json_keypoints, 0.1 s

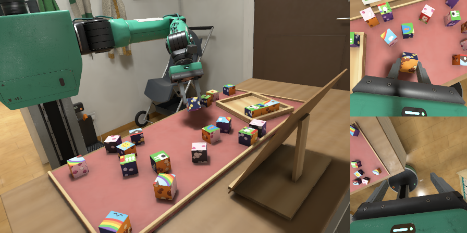R 514 -198 331, 0 0 -100, 0 -100 0, 110. L 412 450 103, 50 -13 -85, -26 -97 -1, 39. Base. Camera 1077 72 385, -83 38 -41, 46 88 -11
{"right": {"points": [513.9, -198.3, 451.3, 513.8, -133.4, 331.2, 513.7, -263.4, 331.4]}, "left": {"points": [351.3, 465.0, 205.4, 403.9, 421.0, 102.6, 419.3, 478.1, 103.0]}, "base": [0.0, 0.0, 0.000]}

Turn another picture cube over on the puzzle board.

{"right": {"points": [514.2, -198.5, 450.6, 514.1, -133.6, 330.6, 514.0, -263.6, 330.7]}, "left": {"points": [332.0, 470.4, 189.0, 406.1, 422.0, 103.4, 420.6, 475.0, 103.6]}, "base": [0.0, 0.0, -0.001]}
